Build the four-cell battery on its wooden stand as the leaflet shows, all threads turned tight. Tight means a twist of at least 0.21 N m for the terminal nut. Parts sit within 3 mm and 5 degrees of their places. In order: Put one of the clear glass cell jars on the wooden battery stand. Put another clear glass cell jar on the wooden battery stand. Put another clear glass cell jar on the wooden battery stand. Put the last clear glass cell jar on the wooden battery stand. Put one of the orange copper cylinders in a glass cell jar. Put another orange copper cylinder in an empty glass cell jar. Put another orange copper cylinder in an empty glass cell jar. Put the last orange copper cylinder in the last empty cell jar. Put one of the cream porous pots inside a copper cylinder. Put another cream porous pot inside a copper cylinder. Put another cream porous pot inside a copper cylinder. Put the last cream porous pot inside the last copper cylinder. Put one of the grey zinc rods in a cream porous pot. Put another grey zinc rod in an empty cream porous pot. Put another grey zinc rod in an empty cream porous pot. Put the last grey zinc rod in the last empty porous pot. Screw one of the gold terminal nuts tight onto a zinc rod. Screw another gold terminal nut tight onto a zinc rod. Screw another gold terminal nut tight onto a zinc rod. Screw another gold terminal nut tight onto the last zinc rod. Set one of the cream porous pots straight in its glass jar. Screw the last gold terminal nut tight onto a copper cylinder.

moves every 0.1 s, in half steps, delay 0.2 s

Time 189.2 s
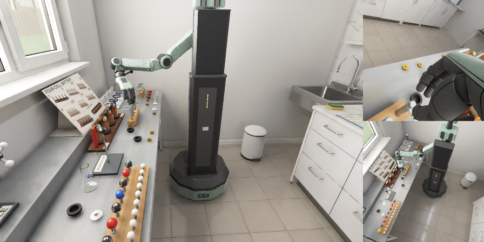C526 R415612555500600500558500419027t519533649i531579650m509579650r487548579e471554613

R500532503t500502500i500499500m500497500
R501524501t500505500i500495500m500494500
R500514500t500505500
R500506500t500504500i500495500m500494500
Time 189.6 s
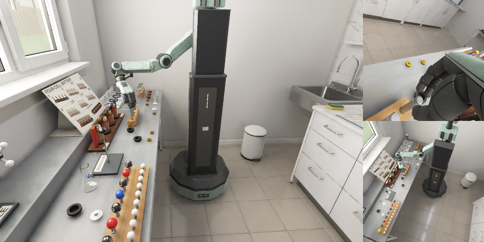C526 R415620556501600500559500419025t520534649i531579650m509578650r487548579e470553613

Rt500504500i500495500m500494500
Rt500504500i500495500m500494499
Rt500504500i500495500m500494499
Rt500499500i500495500m500499500
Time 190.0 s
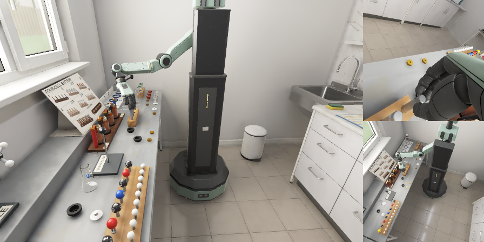C526 R415621556500600500559500419012t520540649i531572650m509570650r487548579e470553613

R501500499i500495500
Ri500494500
Rt500505499i499499499m499497499
Rt501511497i499498498m499495498r500500498
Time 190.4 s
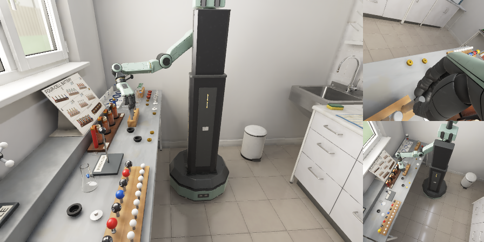C526 R415621556500600500559500419009t520539649i531566650m509568650r487548579e470553613

Rt502516496i498496498m499493497r500500496
R500498500t501511497m500495497
R501488501i499495498m500494497r500500497
R500476503r500500497
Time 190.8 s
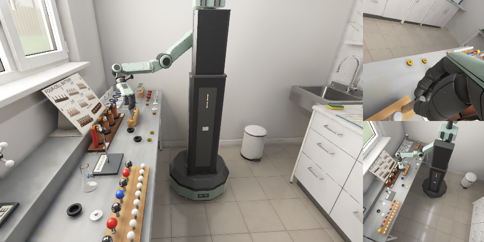C526 R415621556500600500559500419006t520542648i531566650m508567650r487549576e470553613

R499452501r500500497
R500430500r500501497
R496412501500504500500t500511497i499494498r500501497
R490404504500512500500t500513496m499493497r500501497
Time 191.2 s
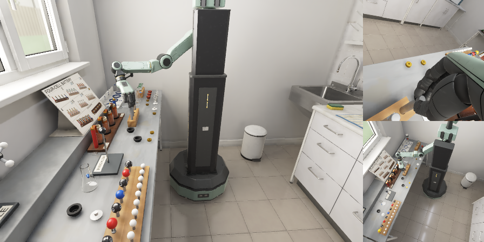C526 R415614556500600500559500419006t520542648i531566650m508568650r487549573e471555613

R476410513500530500500t501514496i498493498m499492497r500501497
R462426521501546499500
R453444527500556497500m500491496r500501498
R450458530500558500500r500501499
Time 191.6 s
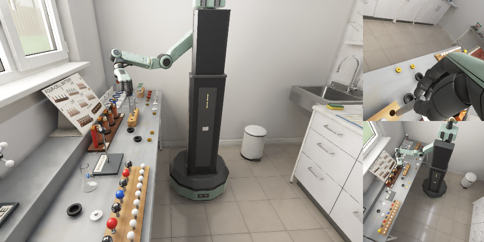C526 R411594558500600500545500411005t520543648i531565650m507567650r487550569e470555616

R452472528500558500500
R452480525499560501500
R450486527500560503500
R452490528501558501500
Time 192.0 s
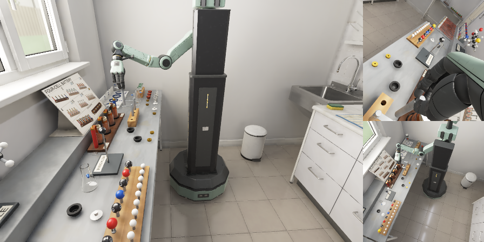C526 R400586564501600500501500400005t520542648i531565650m508567650r487551567e471558622

R452492528500558500500
R450492527500558503500t500514495
R450498527500560503500
R453504527501558501500
